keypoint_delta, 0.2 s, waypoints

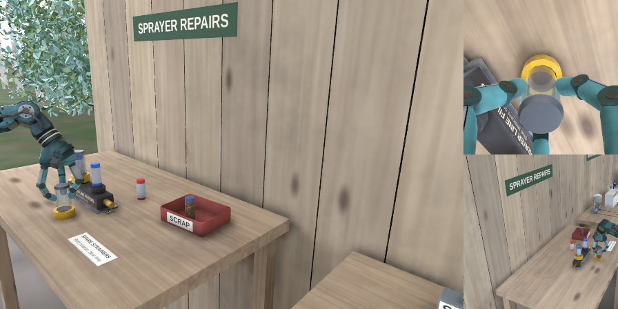R -489 381 901, 1 100 0, -99 1 11, 34, tips 0 -25 151, 22 13 151, -21 12 151. Base. Camera 452, 1 27 96, 100 -2 0

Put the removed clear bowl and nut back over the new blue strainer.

R508379509485501501514501498t500524488i470482481m529484481 B500500500
